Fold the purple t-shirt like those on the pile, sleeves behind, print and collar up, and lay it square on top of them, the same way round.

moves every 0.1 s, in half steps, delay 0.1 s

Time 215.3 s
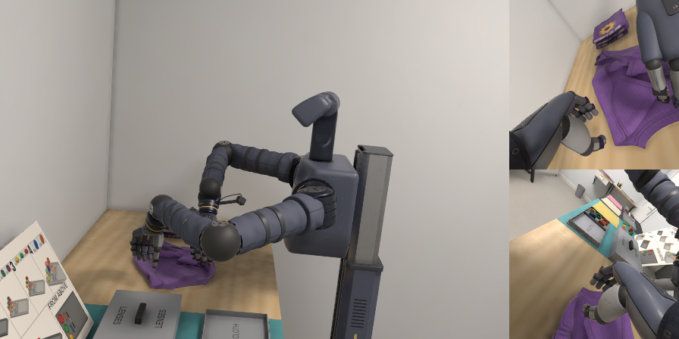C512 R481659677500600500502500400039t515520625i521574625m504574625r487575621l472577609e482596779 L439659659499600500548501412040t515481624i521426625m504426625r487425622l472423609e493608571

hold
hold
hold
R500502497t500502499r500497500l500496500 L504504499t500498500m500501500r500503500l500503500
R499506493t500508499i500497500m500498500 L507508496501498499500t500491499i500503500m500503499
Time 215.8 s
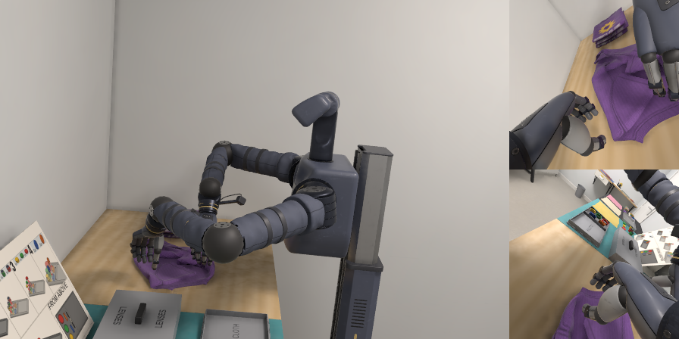C512 R481659677500600500502500400039t515520625i521574625m504574625r487575621l472577609e482596779 L440659659499600500548500412040t515481624i521426625m504426625r487425622l472423609e494608570

R496514487t500502500i500499500m500500501 L513516493t500497500i500501500m500501500l500503500
R495520486499500501500t500508499i500496500m500498500 L516522490t500491498i500504499m500503499
R495524486t500498500i500499500m500498500 L516526490499500499500t500502500i500501500m500501500
R495526486t500504499i500497499 L514526492t500497500i500502500
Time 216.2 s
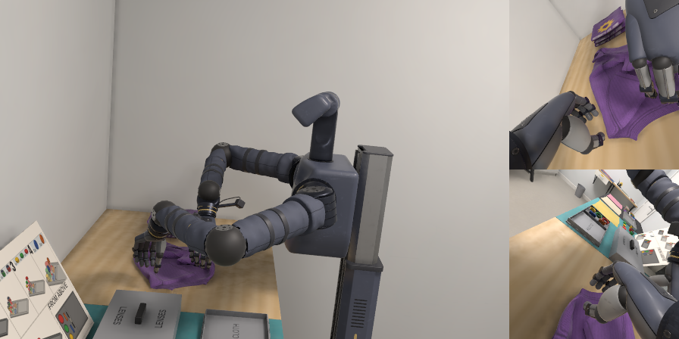C512 R480663675500600500502500400031t515526624i521571625m504573625r487572621l472573609e481598776 L442663657500600501549501413030t515474623i521429625m504429625r487428622l472426609e496609568

R495528489t500496501i500500501 L511528495t500494499i500503500m500501500
R497528491i500500501 L507528496t500503501i500500501m500500501
R497528494e496508490 L506528497
R499528499e497508491 L503524497
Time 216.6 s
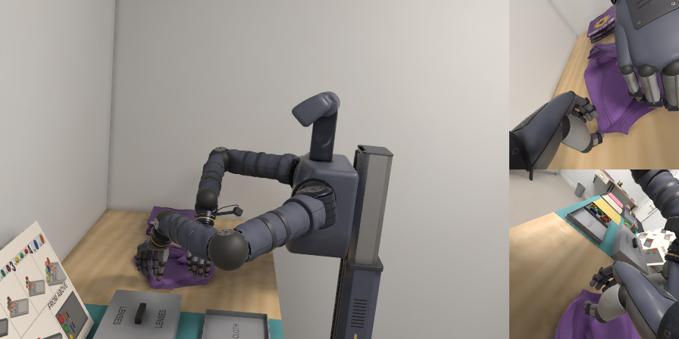C512 R479669672500600500502500400032t515524624i521571626m504571625r487572621l472573609e480602773 L445669656501600500549500413028t515473624i521430625m504429625r487428622l472426609e498612568

R499520499i500500499e500514497 L501518499
R500514500e500510497 L500512500
Re500502500 L501506501
R500502500
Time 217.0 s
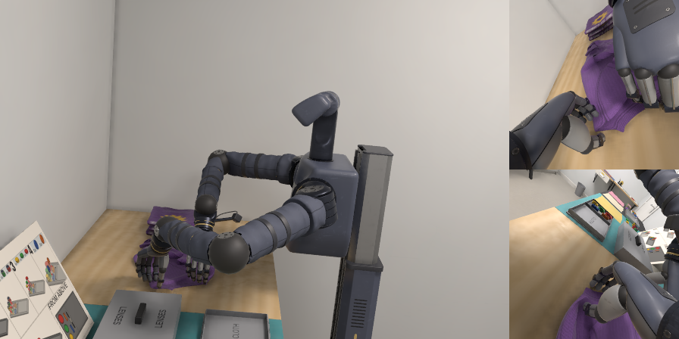C512 R479673672500600500502500400032t515523625i521570625m504571625r487572621l472573609e479603773 L445672655501600500549500413033t515477625i521429626m504429626r487428622l472426609e498613568

hold
hold
R500502500 L500502500
R500504500
R500506500 L500504500
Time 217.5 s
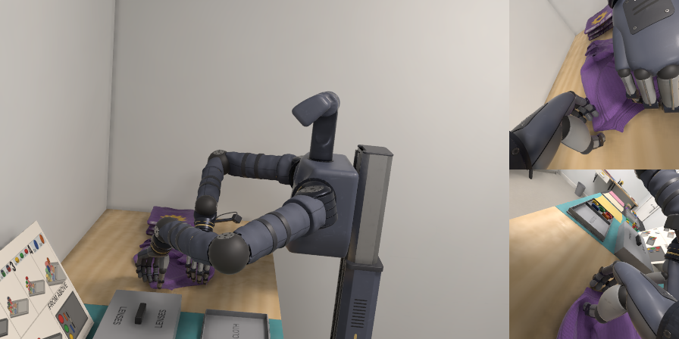C512 R479673672500600500502500400032t515523625i521571625m504571625r487572621l472573609e479603773 L445673656501600500549500413033t515477625i521429626m504429626r487428622l472426609e498613568

R500506500
R500506500 L500502500
R500506500 L500502500
R501508501 L500504500
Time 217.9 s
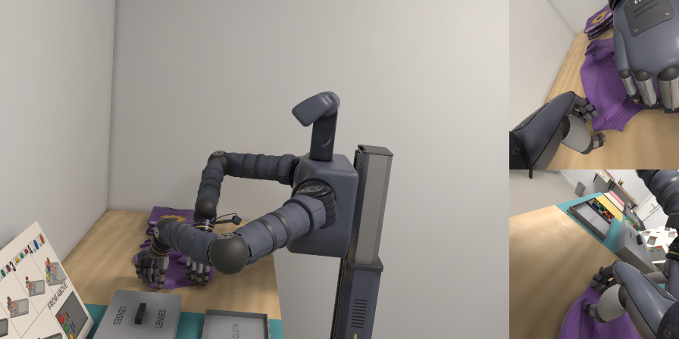C512 R478674672500600500502500400032t515523625i521571625m504571625r487572621l472573609e479604773 L445673655501600500549500413033t515477625i521429626m504429626r487428622l472426609e498613568

R501508501 L500504500
Rt499499500
L500504500
hold
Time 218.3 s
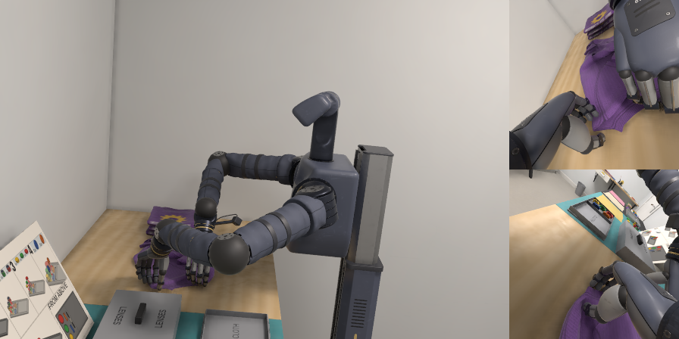C512 R479675672500600500502500400033t515523624i521571625m504571625r487572621l472573609e479605772 L445674656501600500549500413033t515477625i521429626m504429626r487428622l472426609e498614568

Rt500499500 L500504500i500500499
Lm500500499
L500506500
hold
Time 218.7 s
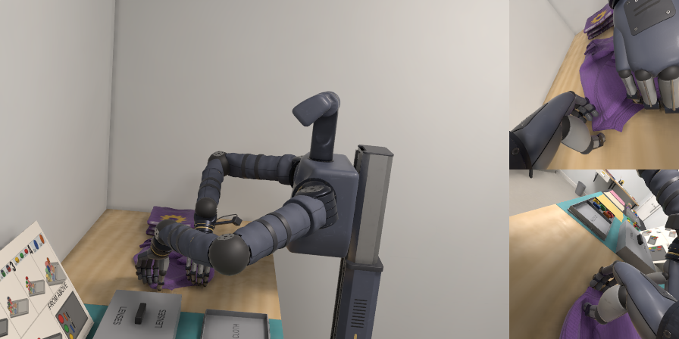C512 R479675672500600500502500400033t515523624i521571625m504571625r487572621l472573609e479605772 L445674656500600500549500413033t515477625i521429625m504429625r487428622l472426609e498614568

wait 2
Rt500503500i500497500m500496500r500496500l500495500 Lt500495500i500502501m500503501r500505500l500504500
Rt500504500i500496500m500495500 Lt500494500i500503501m500504501l500505500
Rm500495500r500495500l500495500 Lr500506500
Rt500504500i500496500m500495500r500495500l501495500 Lt500495500i500506500m500505500r500506500l500505500
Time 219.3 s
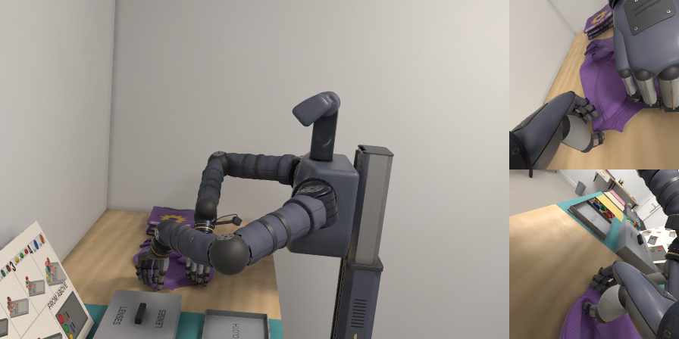C512 R479675672500600500502500400028t515524624i521568625m504567625r487568621l472569609e479604772 L445674656500600501549500413027t515473625i521431626m504432626r487433622l472430609e498614568

Rt500504500i500496500m500495500l501495500 Lt500495500i500506500m500506500r500506500l500506500
Rt500504500m500495500r500495500l500495500 Li500506500m500506500r500506500l500506500
R499504499t500505500i500496500m500495500r500495500l500495500 Lt500495500i500507500m500506500r500506500l501506500
Rt500505500i500496500m500495500l500495500 Lt500495500i500507500m500506500r500506500l501506500
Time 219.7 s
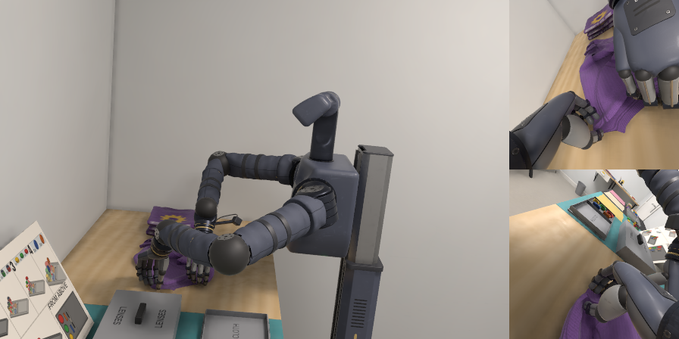C512 R479675672500600500502500400022t515526624i521564625m504562625r487563621l472563609e479604773 L445674656500600501549500413016t515468625i521436626m504438626r487440622l472437609e498614568

R499506499t500506500i500496500m500495500r500495500l500495500 Lt500495500i500507500m500506500r500506500l500506500
R500506500t500506500i500496500m500495500r500495500l500495500 Lt500495499i500508499m500506499r500506500l500506500
Rt500506500i500496500m500495500r500495500l500495500 Lt500494499i500509499m500506499r500506500l500506500
Rt501507500i500496500m500495500r500495500l500495500 L500508497i500508499m500506500r500506500l500506500
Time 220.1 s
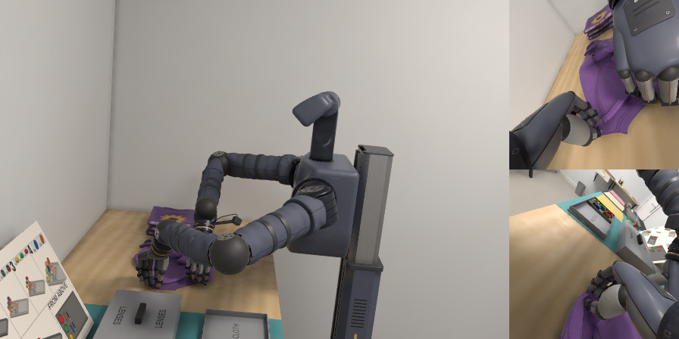C512 R479675672500600500502500400011t514530625i521558625m504555626r487556621l472556609e479604773 L445674656500600501549500413002t515462624i521444626m504446625r487448622l472445610e498614568

Rt501507499i500496500m500494499r500495500l500495500 Lt500496500i500508499m500505500r500505499l500506500
Rt501508499i500495500m500494499r500495500l500495500 Lt499495500i500502499m500505500
Rt500508499i500495500m500495500r500495500l500496500 Lt499494500m500505500
Ri500495500m500496500r500495500 Lt499492499
